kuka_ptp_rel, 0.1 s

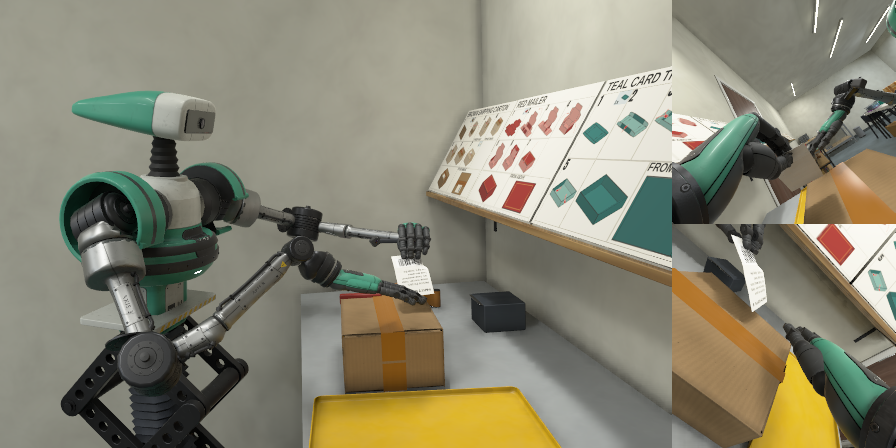R joints 32 26 -33 119 20 -75 23, 520 -59 143, 23 8 -97, 90 37 25, 29, tips 56 104 74, 27 143 97, 4 153 102, -17 145 97, -40 123 85. L joints 63 49 -61 67 -9 71 82, 560 153 237, 10 -87 -48, -7 47 -88, 0, tips 15 -42 124, 21 -53 125, 4 -53 125, -12 -47 120, -28 -50 109. Torso joints 264. Base. Camera 736 -1133 503, -26 96 -14, 97 25 -6

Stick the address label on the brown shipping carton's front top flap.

R: PTP_REL {A1 -0.06, A2 -0.02, A3 -0.06, A4 0.00, A5 -0.10, A6 0.05, A7 0.04}
L: PTP_REL {A1 1.01, A2 -2.01, A3 -0.59, A4 -2.52, A5 -0.59, A6 2.86, A7 0.32}
